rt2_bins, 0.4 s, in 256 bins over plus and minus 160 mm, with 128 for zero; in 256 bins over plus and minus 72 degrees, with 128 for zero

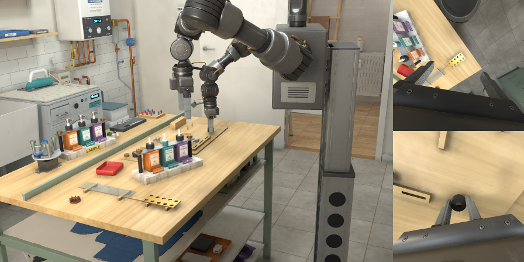R 464 -465 33, 0 0 -100, 32 -95 0, 33. L 420 291 335, 0 0 -100, -39 92 0, 110. Base. Camera 96 1659 709, 20 -93 -30, -98 -19 -3

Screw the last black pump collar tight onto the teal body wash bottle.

0 128 128 146 128 128 128 255 128 128 128 128 128 128 0 128 128 128
